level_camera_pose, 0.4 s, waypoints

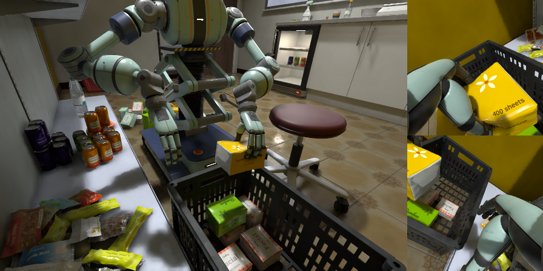R -105 324 540, -3 99 11, 47 11 -88, 96, tips 15 -16 121, 21 110 122, 4 111 123, -13 111 119. L 139 346 562, -17 97 -18, -36 10 93, 61, tips 16 3 124, 21 -73 126, 3 -74 126, -12 -78 122. Camera 731, 0 45 89, 100 -1 0
R474581385497599511547511412096t500500500i500500500m500500500r500500500 L535587391483597482464510593061t500500500i500500500m500500500r500500500

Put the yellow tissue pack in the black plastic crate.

Rt500499500 L535586390483597483464510593042t500484501i500508498m501505499r500501500
